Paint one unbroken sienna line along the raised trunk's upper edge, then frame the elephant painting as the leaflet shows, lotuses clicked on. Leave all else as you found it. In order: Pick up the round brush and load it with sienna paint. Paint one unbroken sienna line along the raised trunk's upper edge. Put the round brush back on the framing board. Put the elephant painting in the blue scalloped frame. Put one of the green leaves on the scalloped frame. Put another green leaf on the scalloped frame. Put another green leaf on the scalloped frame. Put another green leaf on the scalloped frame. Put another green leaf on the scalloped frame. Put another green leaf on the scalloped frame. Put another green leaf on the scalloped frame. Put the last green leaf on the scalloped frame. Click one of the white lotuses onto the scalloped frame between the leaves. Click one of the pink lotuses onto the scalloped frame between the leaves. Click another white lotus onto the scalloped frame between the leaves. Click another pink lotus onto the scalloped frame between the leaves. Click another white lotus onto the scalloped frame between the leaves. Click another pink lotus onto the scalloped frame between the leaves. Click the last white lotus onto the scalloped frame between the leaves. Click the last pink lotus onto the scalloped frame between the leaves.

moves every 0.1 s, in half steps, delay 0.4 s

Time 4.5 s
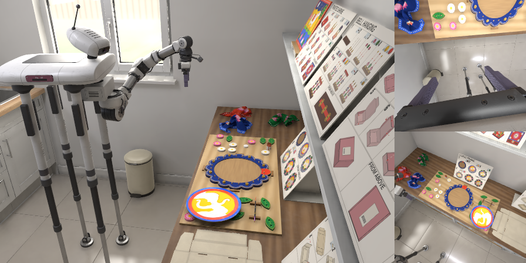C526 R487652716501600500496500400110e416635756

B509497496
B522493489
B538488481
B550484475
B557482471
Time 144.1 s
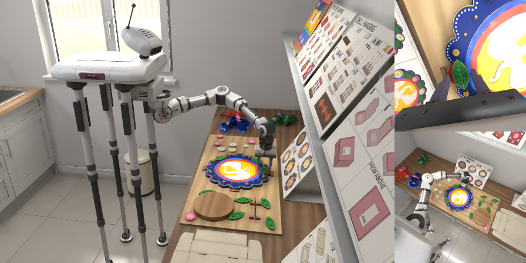C526 R589746628500600500401500517045e537666701

R474500389500476500500e504510405
R476502391500478500500e498512405
R478508402500482500500e494514412
R482516418500486500500
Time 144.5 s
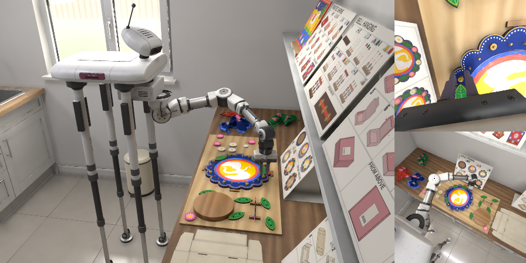C526 R584743608500600500400500502020e540665685

R487522440500490500500
R491526459
R496518479
hold
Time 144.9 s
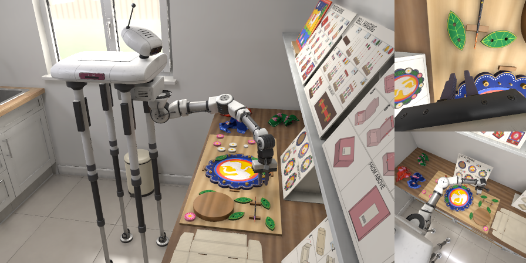C526 R579743587499600501401499486020e539667666

hold
hold
hold
hold
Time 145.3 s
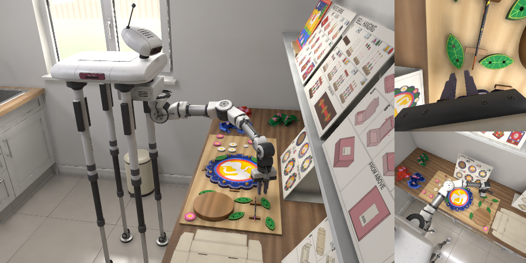C526 R577748577499600501402499482020e538672657

hold
hold
hold
hold
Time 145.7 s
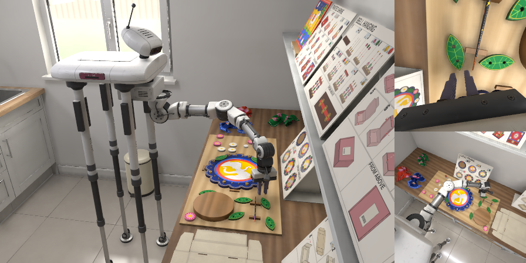C526 R577748577499600501402499482020e538671657

hold
hold
hold
hold
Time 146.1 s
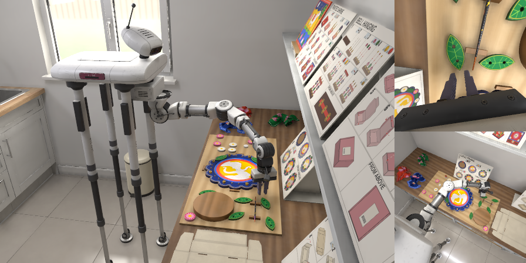C526 R577748577499600501402499482020e538671657

hold
hold
hold
hold
